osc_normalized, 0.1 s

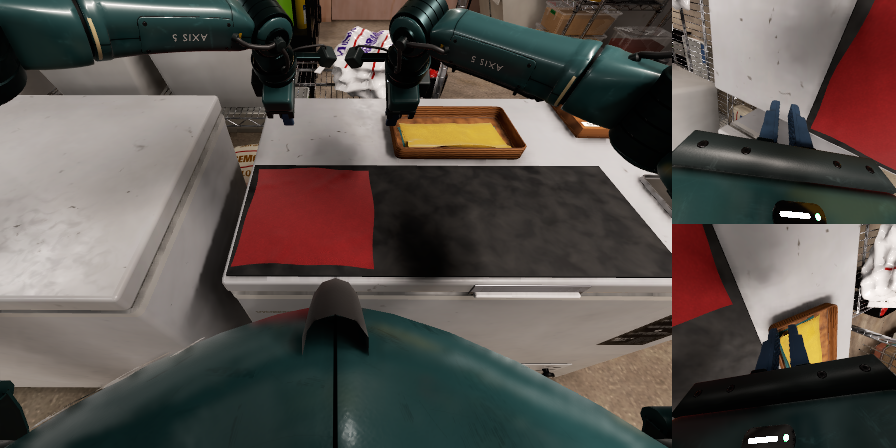R 643 -114 958, 43 -1 -90, 90 0 43, 14. L 645 97 958, 43 0 -90, -90 0 -43, 14. Base. Head 0 52. Camera 104 0 1287, 61 0 -79, 0 -100 0

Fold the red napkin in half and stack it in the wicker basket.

[0.000, 0.000, 0.000, 0.000, 0.000, 0.000, 0.75, 0.000, 0.000, 0.000, 0.000, 0.000, 0.000, 0.75, 0.000, 0.028, 0.000, 0.000, 0.000]
